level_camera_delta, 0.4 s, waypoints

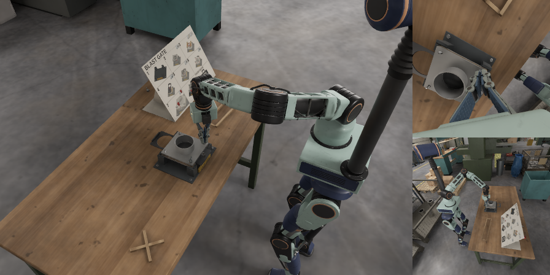R -21 1044 1004, 0 100 0, 96 0 27, 3. Base. Camera 1140, -1 72 69, 100 1 0

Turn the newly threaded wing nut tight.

R500500499500420499540 B500500500
